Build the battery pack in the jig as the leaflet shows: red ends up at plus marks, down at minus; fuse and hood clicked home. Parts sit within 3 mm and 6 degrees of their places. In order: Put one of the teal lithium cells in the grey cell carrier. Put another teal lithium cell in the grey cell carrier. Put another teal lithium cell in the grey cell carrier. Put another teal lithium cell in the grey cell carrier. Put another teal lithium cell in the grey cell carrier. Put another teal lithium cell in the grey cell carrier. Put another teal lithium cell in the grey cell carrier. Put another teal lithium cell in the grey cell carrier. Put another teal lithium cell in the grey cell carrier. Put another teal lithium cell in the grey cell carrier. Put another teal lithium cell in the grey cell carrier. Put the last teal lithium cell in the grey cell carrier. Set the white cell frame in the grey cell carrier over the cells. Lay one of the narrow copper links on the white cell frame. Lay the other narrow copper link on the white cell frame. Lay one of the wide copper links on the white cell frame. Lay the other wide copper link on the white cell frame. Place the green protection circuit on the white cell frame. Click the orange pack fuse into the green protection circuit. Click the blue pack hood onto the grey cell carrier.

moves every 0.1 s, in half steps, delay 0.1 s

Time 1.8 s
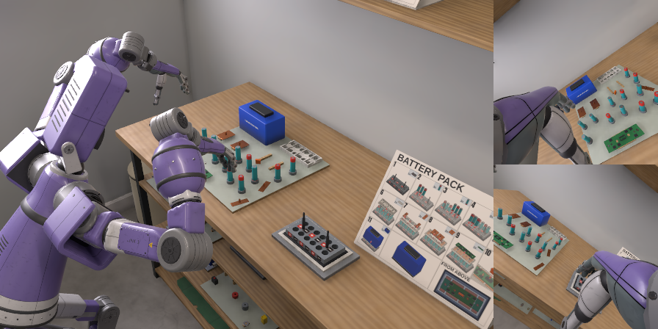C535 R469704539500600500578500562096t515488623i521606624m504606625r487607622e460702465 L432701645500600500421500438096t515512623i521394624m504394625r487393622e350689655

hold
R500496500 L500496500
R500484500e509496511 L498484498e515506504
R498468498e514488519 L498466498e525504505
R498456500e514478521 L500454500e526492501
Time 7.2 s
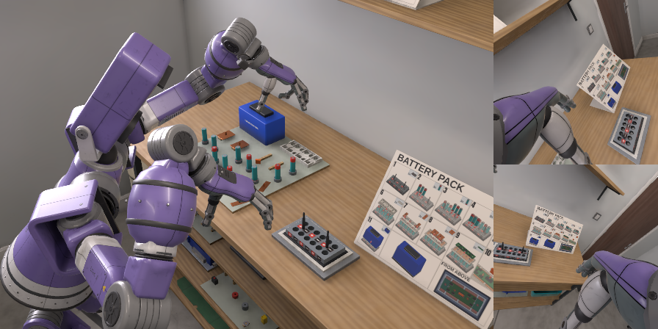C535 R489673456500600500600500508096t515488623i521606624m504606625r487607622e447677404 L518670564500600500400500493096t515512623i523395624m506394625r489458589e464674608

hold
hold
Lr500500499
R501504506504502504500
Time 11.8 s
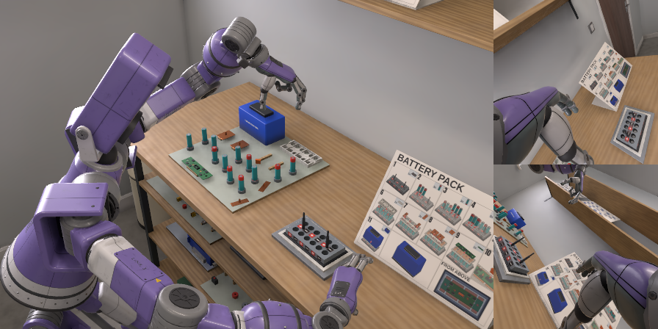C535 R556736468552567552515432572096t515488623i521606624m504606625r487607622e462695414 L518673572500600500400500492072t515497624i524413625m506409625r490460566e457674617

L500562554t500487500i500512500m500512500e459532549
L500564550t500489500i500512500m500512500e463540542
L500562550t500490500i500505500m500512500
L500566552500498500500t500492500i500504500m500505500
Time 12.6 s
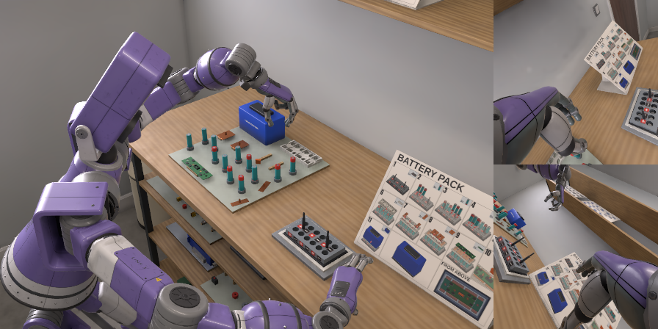C535 R556736468552567552515432572096t515488623i521606624m504606625r487607622e462695415 L518700593500600500400500491031t515477624i524431625m506430625r490460566e440688633

L499566548t499500500i500499500
L499566548t500501500
L499568548500498500500
L499566544r500500501
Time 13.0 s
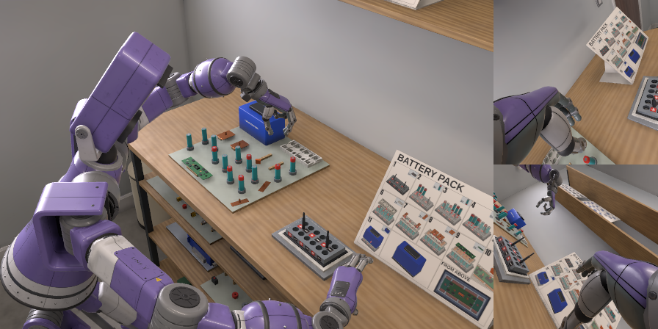C535 R556736468552567552515432572096t515488623i521606624m504606625r487607622e462695415 L517714603500600500400500490030t515476624i524431625m506431625r490460566e432693637

L501568542
L501568542
L501570542
L498570538500498500500
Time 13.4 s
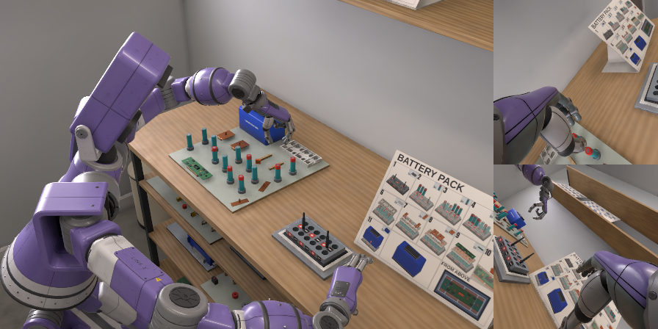C535 R556736468552567552515432572096t515488623i521606624m504606625r487607622e462695415 L518726611500600500401500489030t515476624i524431625m506431625r490460566e427696639

L498572534
L499574528
L500572522
L501556512
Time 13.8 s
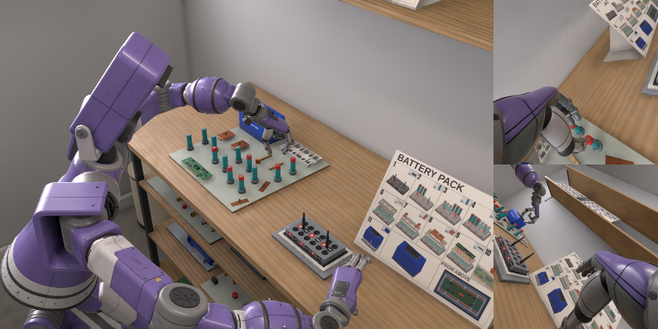C535 R556736468552567552515432572096t515488623i521606624m504606625r487607622e462695415 L517743619499600500401499489030t515476624i524431625m506431625r490460566e422700640

L500536504
L500518500
hold
hold
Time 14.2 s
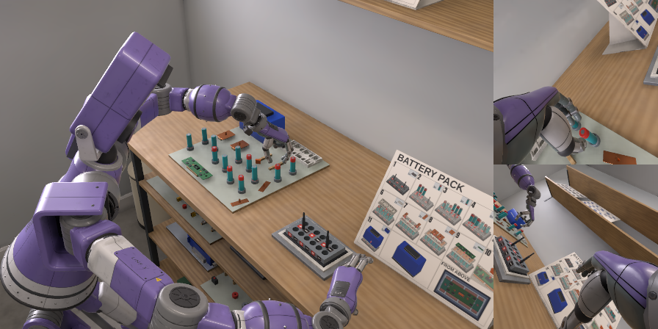C535 R556736468552567552515432572096t515488623i521606624m504606625r487607622e462695415 L517750620500600500401500489030t515476624i524431625m506431625r490460566e421701640

L502512500500500498500m500501500
L504526498t500496500i500504500m500505500
L504528498
L502522500i500504500m501505500
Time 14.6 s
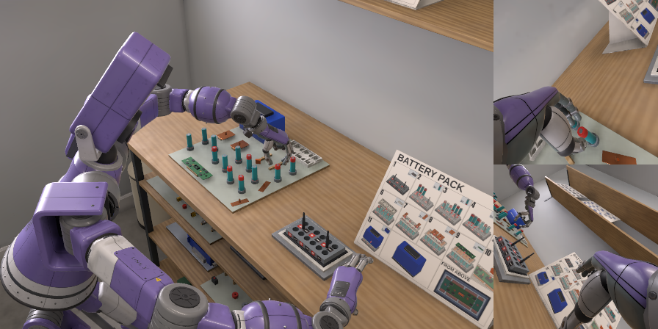C535 R556736468552567552515432572096t515488623i521606624m504606625r487607622e462695415 L518753620500600500401500489026t515474624i524433625m506434625r490460566e422702640

L500510500t500497500i500504500m501505500
Lt500497500i500504500m500505500
L500500500t500497500i500505500m500505500
Lt500497500i500505500m500505500
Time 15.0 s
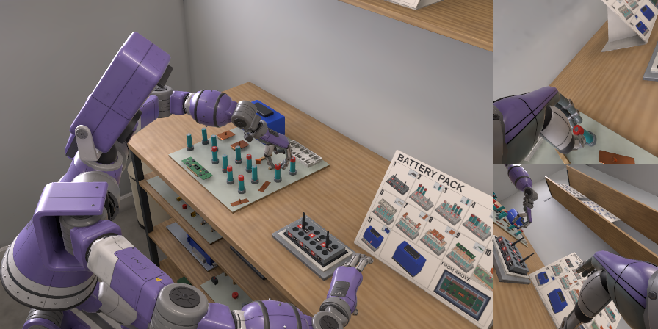C535 R556736468552567552515432572096t515488623i521606624m504606625r487607622e462695415 L518755620500600500401500489018t515471624i524437625m507439625r490460566e422703640

Lt500501500i500505500m500501499
L500498500i500505500m500500499
L500482500i500505500
L500464496t500497500i500501500m500501500
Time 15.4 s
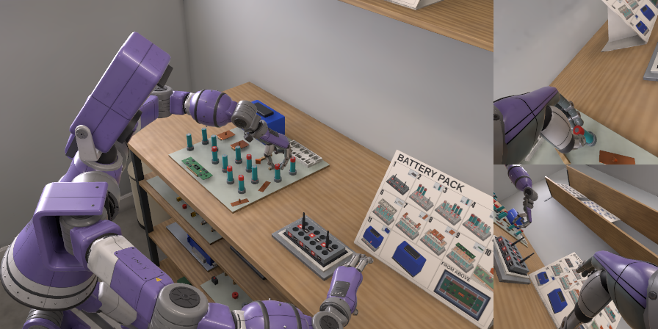C535 R556736468552567552515432572096t515488623i521606624m504606625r487607622e462695415 L518755620500600500401500489015t515472624i524443626m507441625r490460566e422702640

L505450475t501492499i499502499m500503499r500499498
L513448450t501488497i499503498m499506498r500500497e527490493
L522454425500498500500t500499500i500502500m500501500r499500500
L526464409500496500500t499499501i500502501m500503501r500500501
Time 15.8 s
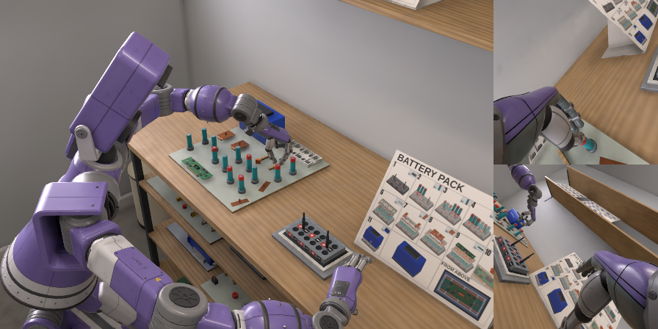C535 R556736468552567552515432572096t515488623i521606624m504606625r487607622e462695415 L519747615501600500401501488004t516464623i523446625m506444624r490460565e424701639

L525474403500494500500i500502501
L525478403500494500500t500497501i500503500m500504501
L525482399500494500500t500496500m500503500
L527486398500496500500t500495500e573506452
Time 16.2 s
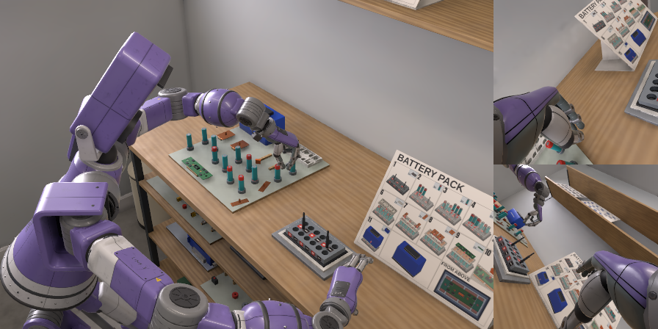C535 R556736468552567552515432572096t515488623i521606624m504606625r487607622e462695415 L525740593501600500401501484000t515463624i524449626m506448626r490460566e441704631

L527490398500496500500t500495500e572502446
L527492398500494500500t500496499i499502499m500503499e572502440
L527496398500494500500t501491497i499505498m499505498r500500498
L527502400500496500500t501492497i499504498m499504498r500500497
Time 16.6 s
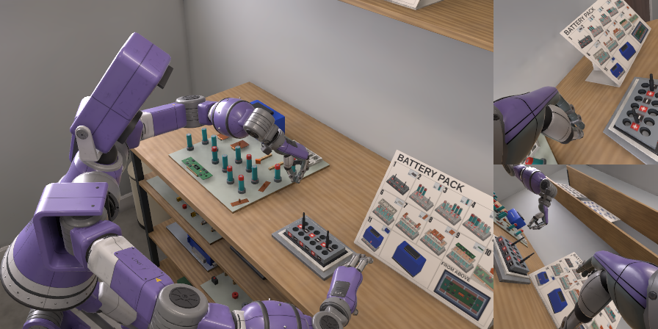C535 R556736468552567552515432572096t515488623i521606624m504606625r487607622e462695414 L530738574501600500402501481000t515459625i524449625m506449625r490460566e452704622

L523516415500498500500t500497498i500502499m500501499r500500497
L517530436500498500500t500497499r500500497
L508536467
L503532488r500499498
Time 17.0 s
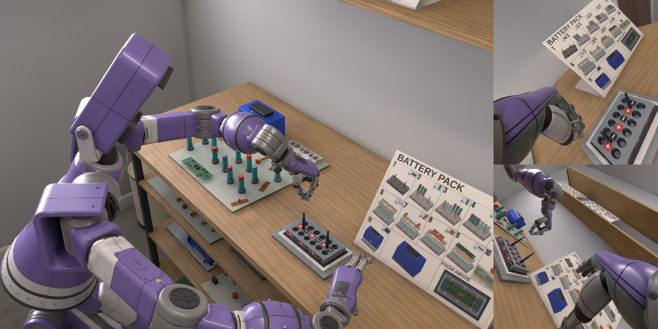C535 R556736468552567552516432572096t515488623i521606624m504606625r487607622e462695414 L535742556500600500402500478000t515459624i524450625m506450625r490460561e463708608

L500520500
hold
hold
hold
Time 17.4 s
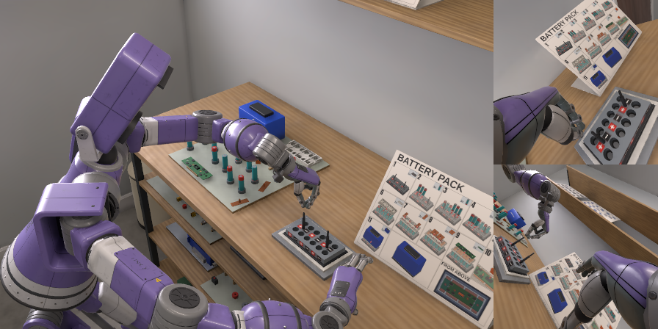C535 R556736468552567552515432572096t515488623i521606624m504606625r487607622e462695414 L535745555500600500402500478000t515459624i524450625m506450625r490459560e463709608

L495484513t500498499i499500500m500500499r500500501
L491468529t500506500i501493501m500492501r500501503
L485464560500498500500t500514500i501485501m500486500r500501505e473476545
L478476587t500516500i500486500m500483500r500501505e457480561
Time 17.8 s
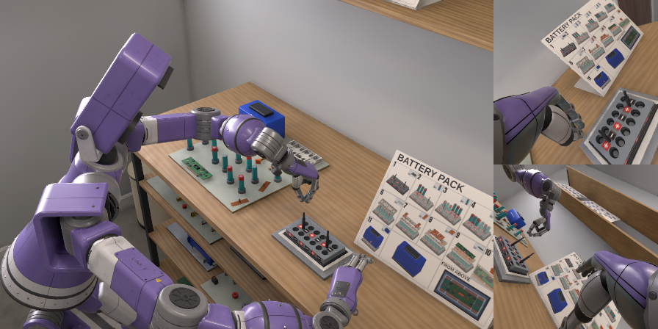C535 R556736468552567552515432572096t515488623i521606624m504606625r487607622e462695414 L533740561501600500402501478007t515465624i525443626m506442625r490460563e460707612

L473486604500496500500t500511500i499488500e441486569
L472496606e437490565
L472500606500496500500m500498501
L472504608
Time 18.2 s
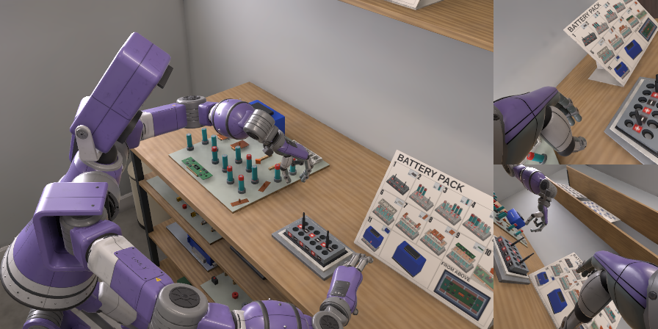C535 R556736468552567552515432572096t515488623i521606624m504606625r487607622e462695415 L528738580501600500403501476029t515475624i524432626m506431625r490460566e451704623

L472506606500496500500
L472510610
L472516606500496502500
L473520602500496500500
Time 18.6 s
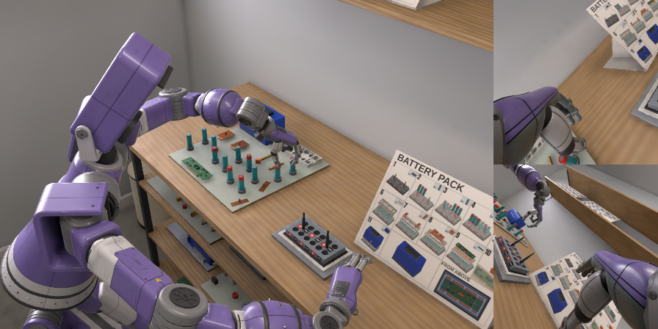C535 R556736468552567552515432572096t515488623i521606624m504606625r487607622e462695415 L523740602501600500404501474030t515476624i524431626m506430626r490460566e436703634

L476530589500496500500
L482538570
L490536539e477494509
L496532517
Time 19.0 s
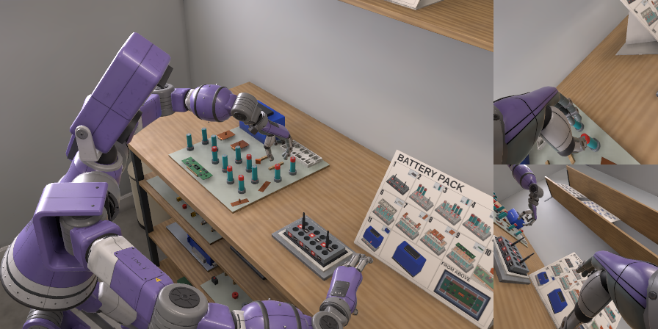C535 R556736468552567552515432572096t515488623i521606624m504606625r487607622e462695415 L518747619500600500404500472030t515476624i524431626m506430626r490460566e424701639

L500518504
hold
hold
hold
L500514498t500495501i500506500m500506500
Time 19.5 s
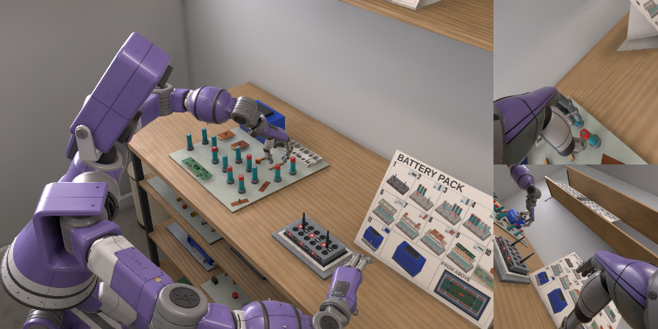C535 R556736468552567552515432572096t515488623i521606624m504606625r487607622e462695415 L518750620501600500404500472030t515476624i524431626m506430626r490460566e423701639

L500528496
L500532496t500495500i500507500m500506500
L500524498t500494500i500507500m500506500
L500512500t500494500i500507500m500506500
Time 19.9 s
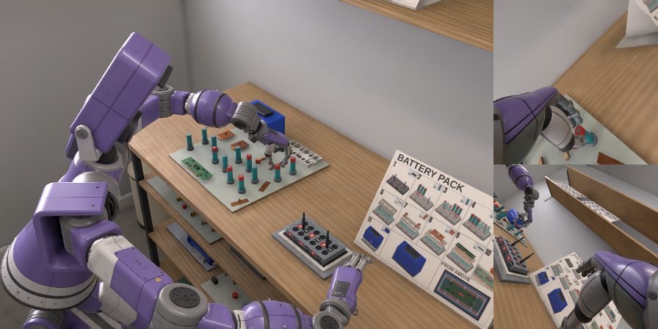C535 R556736468552567552515432572096t515488623i521606624m504606625r487607622e462695415 L518755620500600500404500472016t515470625i524439626m506438626r490460566e423703639

L500504500t500494499i500507499m500506499
Lt500496499i500503499m500502499
Lt500491497i499504498m500503498r500500499
Lt501486496i498505498m499505498r500500497
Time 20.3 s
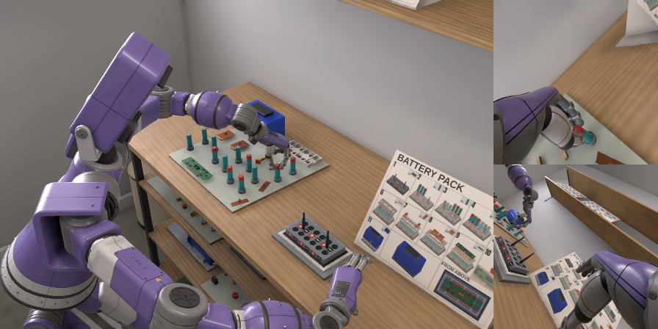C535 R556736468552567552515432572096t515488623i521606624m504606625r487607622e462695415 L518756620501600500404501472012t515468625i524443626m507440626r490460566e423703639

Lt502485495i498507498m499507497
Lr500500497
L500498500i499508497r500500497
L500484500r500500497
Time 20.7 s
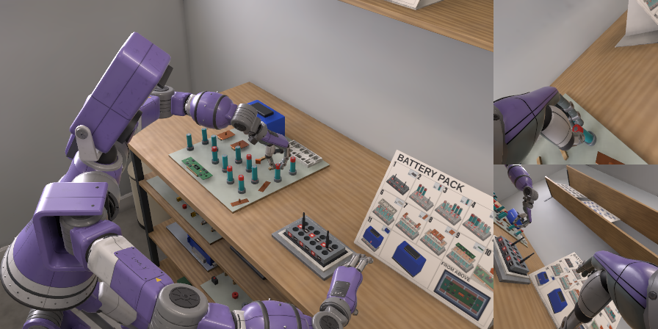C535 R556736468552567552515432572096t515488623i521606624m504606625r487607622e462695415 L518756620501600500404501472010t515467624i524443626m506441626r490460562e423703639

L502466496
L507450475m500507497r500499497
L513444450
L520454425500502502500
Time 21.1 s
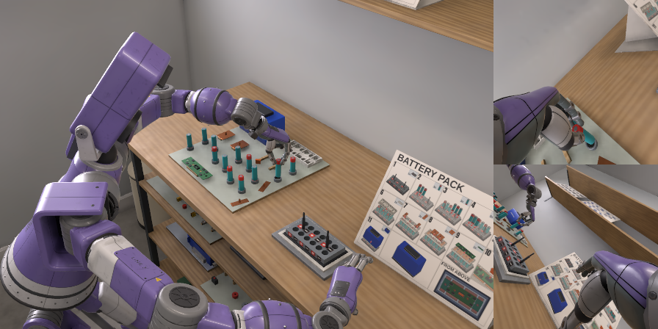C535 R556736468552567552515432572096t515488623i521606624m504606625r487607622e462695415 L519748617501600500404501472010t515466624i525443625m506441626r490459559e424702639

L524464411t501487496r500499498
L527474402500504500500e565506469
L527478398500504500500e568504462
L527482400500504500500r499499499e569506456
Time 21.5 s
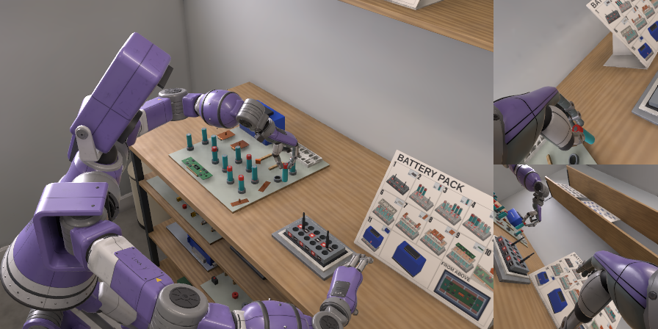C535 R556737468552568552516432572096t515488623i521606624m504606625r487607622e462695415 L524741598500600500404500474010t515467624i525444625m506441626r490458557e435703634

L527484398500504500500e569508450
L527490400500504500500e566506446
L527490396500504500500
L527498400500504500500
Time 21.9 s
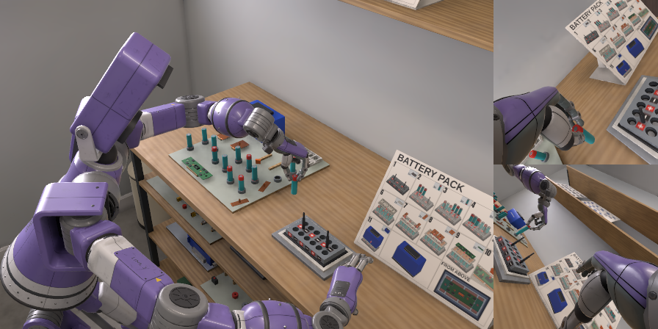C535 R556736468552567552516432572096t515488623i521606624m504606625r487607622e462695415 L530738574500600500403500477010t515467624i525444625m506441626r489457556e453705621

L527502402
L523518415
L515530436
L508536465500502498500
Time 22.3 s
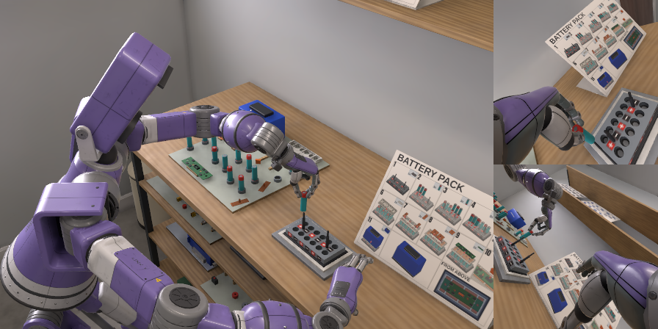C535 R556736468552567552516432572096t515488623i521606624m504606625r487607622e462695415 L534740558500600500403500478010t515467624i525444625m506441626r489457556e461706611

L503530490
L500520500e498502502
L500508500500500500500
hold
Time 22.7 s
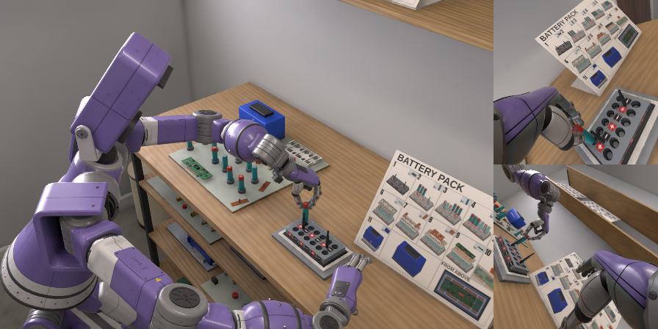C535 R556736468552567552515432572096t515488623i521606624m504606625r487607622e462695415 L535745555501600500402501478010t515467624i525444625m506441626r489457556e462709608

hold
L498502498504500498500
L497506494506500495500
L499512494504500496500
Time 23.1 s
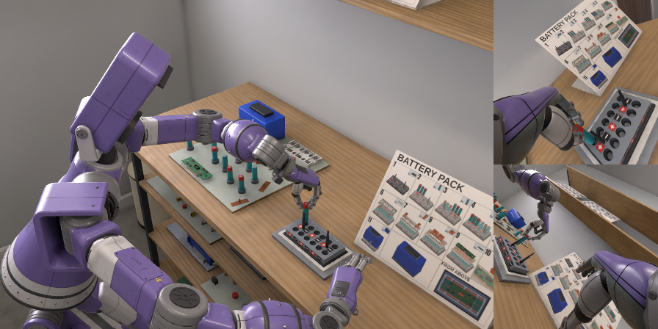C535 R556736468552567552515432572096t515488623i521606624m504606625r487607622e462695415 L535746555502600502402502478010t515467624i525444625m506441626r489457556e463709608

L500518498
L500520500
L500518500
L500518500
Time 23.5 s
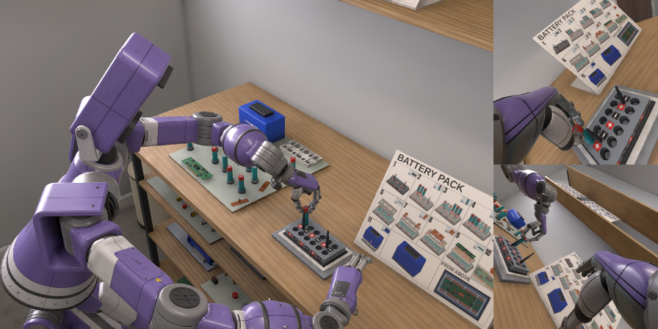C535 R556736468552567552515432572096t515488623i521606624m504606625r487607622e462695415 L535750555503600503402503478010t515467624i525444625m506441626r489457556e462711607

L500516500
L500510500
L500504500
hold
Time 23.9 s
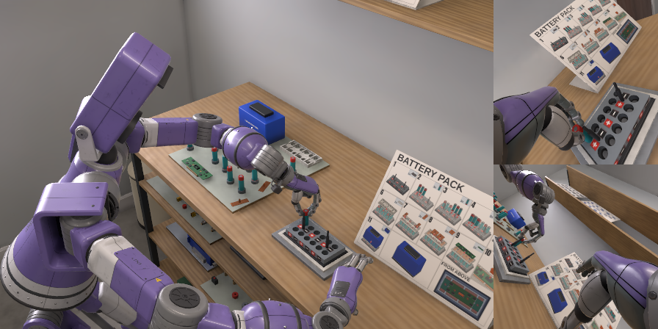C535 R556736468552567552515432572096t515488623i521606624m504606625r487607622e462695415 L535752555503600503402504478010t515467624i525444625m506441626r489457556e462712607

hold
L500502500t501490497i498505498m500506497
Lt500497499i499502499m500502499
Lt500501500i500499500m500499500
Lt500501500m500498500
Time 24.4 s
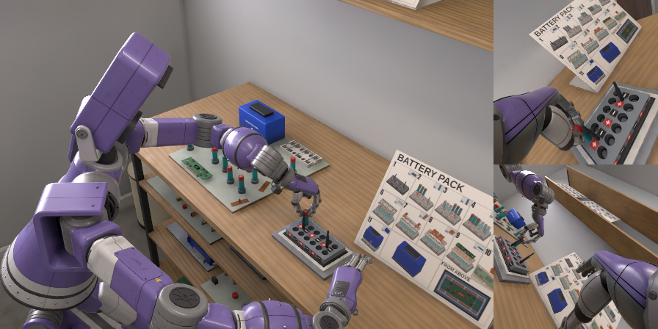C535 R556736468552567552515432572096t515488623i521606624m504606625r487607622e462695415 L535752555503600503402504478011t515468624i524443625m506440625r489457556e462712607

Lt500501500i500498500m500498500
L500498500t500502500i500498500m500498500
L500488500t500505500i500493500m500495500r500501502
L496474504t500507500i500490500m500492500r500501505
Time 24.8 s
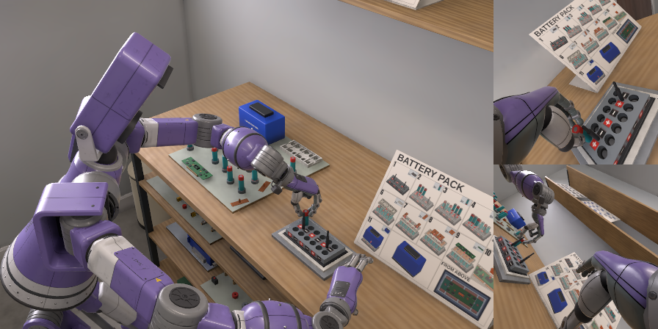C535 R556736468552567552515432572096t515488623i521606624m504606625r487607622e462695415 L535752555503600503402503478016t515470624i524440625m506437626r489457556e462712607

L486460522500496500500t500505500m500494500r501501505
L475454545500492500500i499496500r501501506
L460462573500484500500r500501505
L450476590498476502500r500501504e453482564
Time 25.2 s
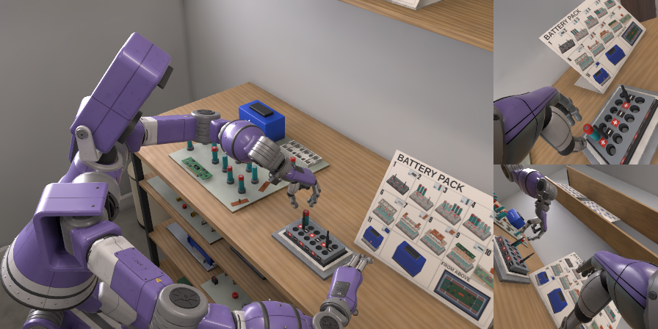C535 R556736468552567552515432572096t515488623i521606624m504606625r487607622e462695415 L531744561503600503403504475030t515476624i524431625m506431626r490459563e458709614

L445486599498470502500e445482565
L445490599498470502500
L443494601498470502500
L443498601498470502500
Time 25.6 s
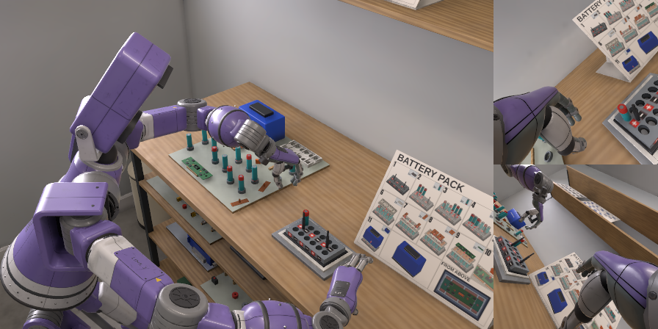C535 R556736468552567552515432572096t515488623i521606624m504606625r487607622e462695415 L520741581502600502411503455030t515476624i523431625m506431626r490460566e445706627

L443500601498470502500
L443504601498470502500
L443508599500472502500
L445512597500472502500e424472537
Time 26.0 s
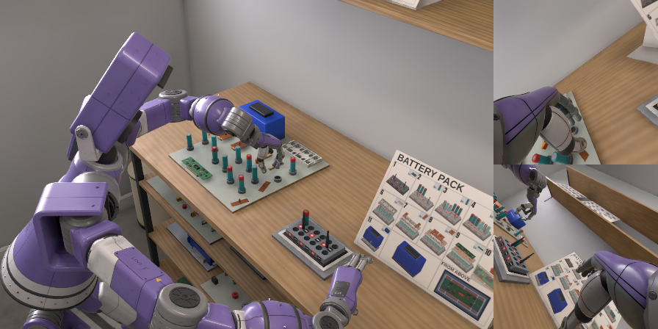C535 R556736468552567552515432572096t515488623i521606624m504606625r487607622e462695415 L508741602502600500422501437030t515476624i523431625m506431626r490460566e429703637

L451524586500478502500e429472530
L461532569498486502500
L478534539
L490532517
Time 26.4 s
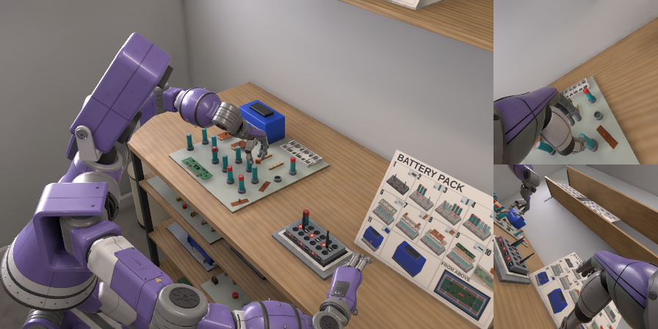C535 R556736468552567552515432572096t515488623i521606624m504606625r487607622e462695414 L499746617500600500431500428030t515476624i523431625m506431626r490460566e418699641

L498520504
hold
hold
hold
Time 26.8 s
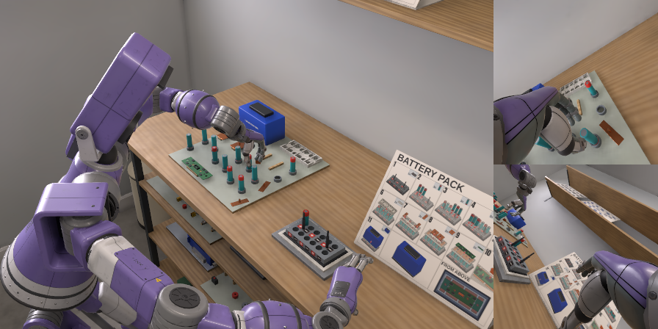C535 R556736468552567552515432572096t515488623i521606624m504606625r487607622e462695414 L498750619500600500431500427030t515476624i523431625m506431626r490460566e416699642

L502518496t500494500i500505500m500506500
L504534496502500500500
L504534496t500495500i500505500m500506500
L502520498t500495500i500505500m500506500
Lt500496500i500505500m500506500
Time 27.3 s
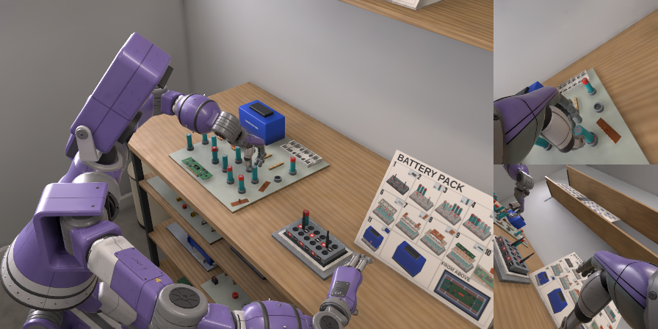C535 R556736468552567552516432572096t515488623i521606624m504606625r487607622e462695414 L498755619500600501431501427019t515470625i524436626m506436626r490460566e417701641

Lt500495500i500506500m500506500
Lt500500499i500506500m500501499
Lt500496499i500502500m500503499
Lt501491497i499502498m500505497r500500499
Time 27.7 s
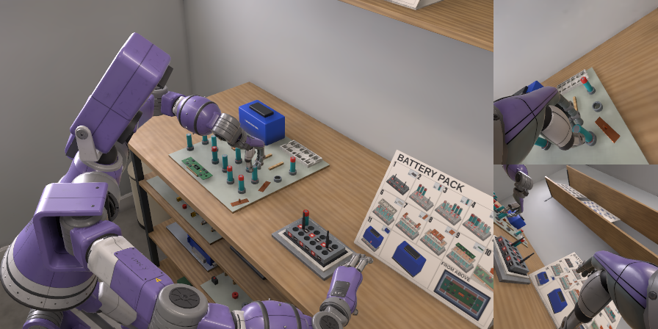C535 R556736468552567552515432572096t515488623i521606624m504606625r487607622e462695414 L498756618500600501431501427013t515469625i524441626m506441626r490460566e417701641

L500498500t501487497i499503498r500500497
L500482500t501489497m500505498
L502462498r500500497
L512448479r500500497
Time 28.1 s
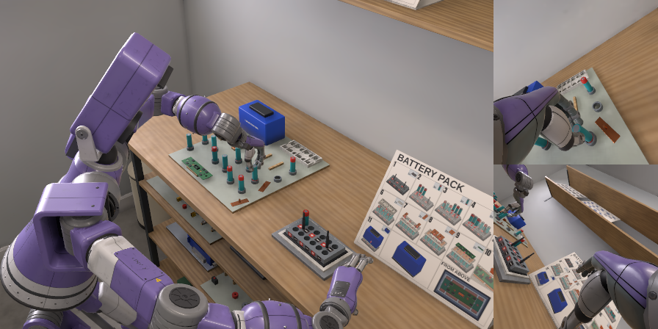C535 R556736468552567552515432572096t515488623i521606624m504606625r487607622e462695414 L499753618500600501431501427011t515467624i524441625m506441626r490460563e417700641

L525440457i499505498
L539440433m500506497r500500497
L548446422t501489497m500507497
L551454416500498500500t501491498m500506498r500499497e597508453
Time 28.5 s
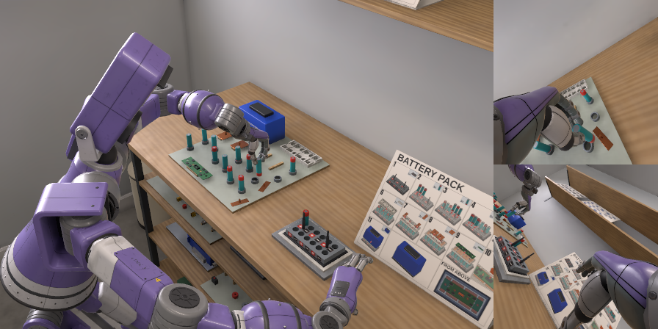C535 R556736468552567552515432572096t515488623i521606624m504606625r487607622e462695414 L503743611500600501431501427011t515467624i524441625m506441626r490460560e426702638

L551456414t501490497m499506498e597500447
L550460412500498500500t501489497e592494441
L550464412t501488496r500499499e586478438
L552466412t501487496i499506498m500507497e578456439
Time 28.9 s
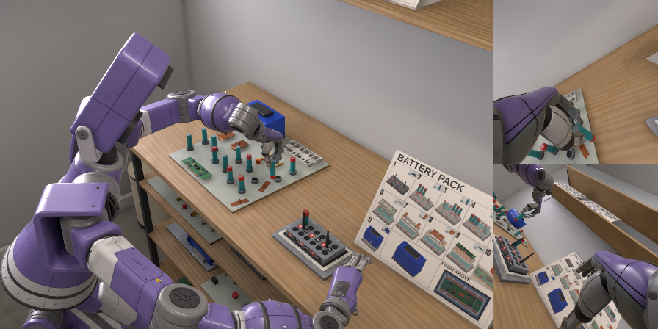C535 R556736468552567552516432572096t515488623i521606624m504606625r487607622e462695414 L515733591500600500432500426011t515467624i524441625m506442626r490459557e450701624

L552468412r500499499e573440435
L552474410500498500500r500499499e567436430
L552478410e560438425
L554490409t500487496e555458417
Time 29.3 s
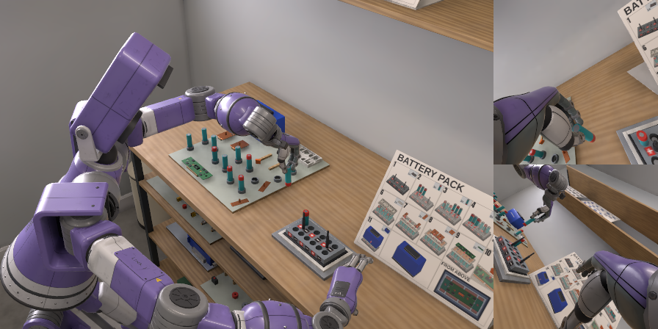C535 R556736468552567552515432572096t515488623i521606624m504606625r487607622e462695415 L526727572500600501433500426010t515467624i524441625m506442626r490457556e464688610

L552508410500498498500e550488410
L547534418e539512419
L539560433
L527578457
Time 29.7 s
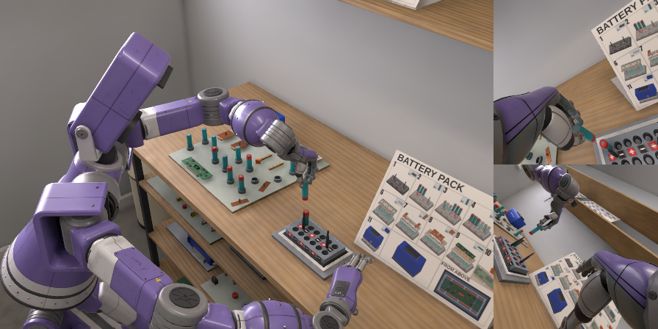C535 R556736468552567552515432572096t515488623i521606624m504606625r487607622e462695415 L535728556500600501434501425010t515467624i524441625m506442626r490457555e472687596

L514574478
L503562494
L500540500
L500518500
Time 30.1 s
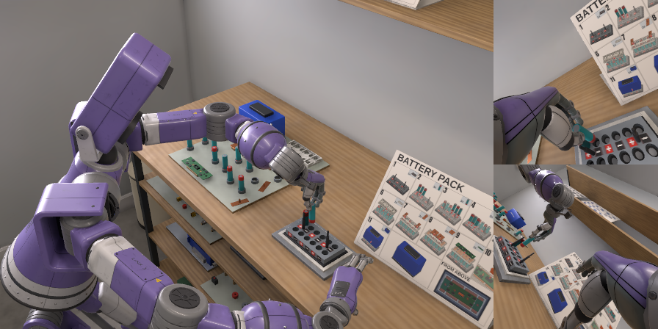C535 R556736468552567552516432572096t515488623i521606624m504606625r487607622e462695414 L539744550500600501434501425010t515467624i524441625m506442626r490457555e474696589

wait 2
L500500502
hold
L500500500
L500502498502500502500
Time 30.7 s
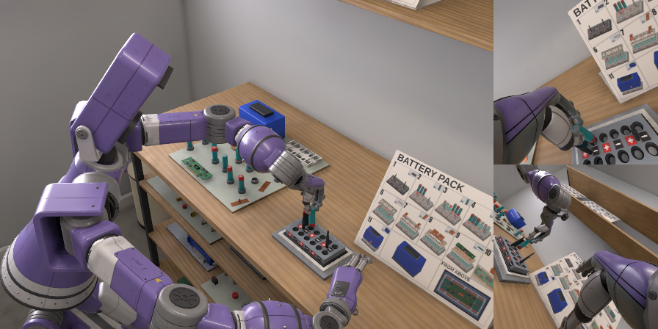C535 R556736468552567552515432572096t515488623i521606624m504606625r487607622e462695414 L539746550500600501434501425010t515467624i524441625m506442626r490457555e474697590

L500504496507500505500
L500510496507500505500
L500514498504500504500
L500518500
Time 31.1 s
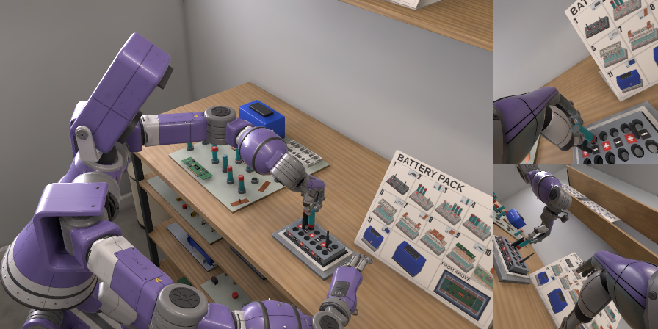C535 R556736468552567552516432572096t515488623i521606624m504606625r487607622e462695414 L539747550498600504434501425010t515467624i524441625m506442626r490457555e475697587

L500518500
L500518500e500504498
L500518500e500504498
L500512500e500502500
